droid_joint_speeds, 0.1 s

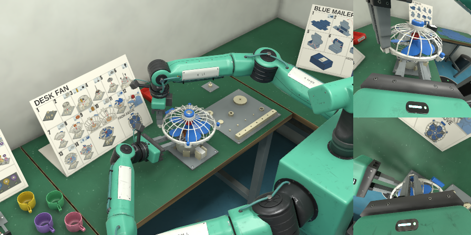R joints 103 -6 -97 54 -75 90 16, 664 124 139, 0 0 -100, 69 -73 0, 10. L joints 64 55 -69 97 146 -54 103, 588 148 100, -3 -97 -26, -100 3 1, 31. Torso joints 494. Base. Camera -218 899 1168, 54 -53 -65, -69 -72 1

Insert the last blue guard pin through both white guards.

[0.00, 0.00, 0.00, 0.00, 0.00, 0.00, 0.00, 1.00, 0.00, 0.00, 0.00, 0.00, 0.00, 0.00, 0.00, 0.81, 0.000, 0.000, 0.000, 0.00]
